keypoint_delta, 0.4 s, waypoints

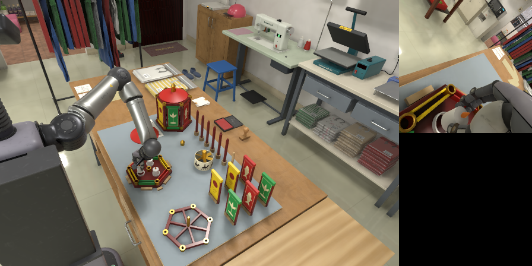R -226 860 802, 0 100 0, -67 0 74, 19, tips 13 23 105, 21 54 106, 6 55 105, -8 36 47. Base. Camera 931, 3 63 78, 100 -5 0

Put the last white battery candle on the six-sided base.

R499502501490500510510500489t503518495i498490497m500493497r500500500 B500500500
